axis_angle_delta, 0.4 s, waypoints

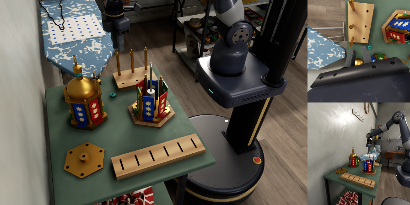R 504 -93 174, 0 1 -100, -36 93 1, 24. Base. Camera 671 752 683, -25 -68 -68, -94 34 0

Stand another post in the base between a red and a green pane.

position: 0.2 -2.9 -1.8; rotation: -0.49 -0.20 -0.85 1.5
base: 0.0 0.0 0.0
